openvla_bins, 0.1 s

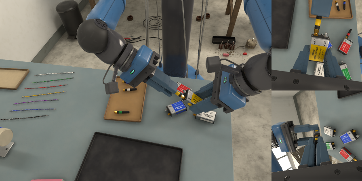R 88 -5 492, 82 53 23, -49 43 75, 7. L 164 31 513, -48 38 79, 33 -76 56, 34. Camera 542, -12 -63 -77

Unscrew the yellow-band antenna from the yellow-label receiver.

128 128 128 128 128 128 0 128 128 128 128 128 128 0
